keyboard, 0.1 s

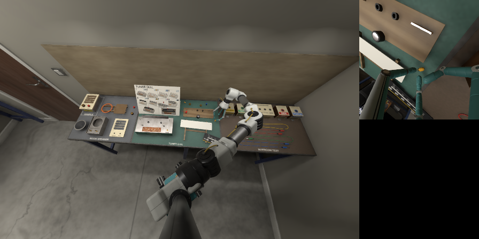R 353 1044 553, -26 90 -35, 96 22 -16, 19, tips 0 -15 200, 14 8 146, -13 8 200. Base. Head -35 62. Camera 1080, 0 89 46, 100 1 0

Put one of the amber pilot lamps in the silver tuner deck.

> d1 f6 e1
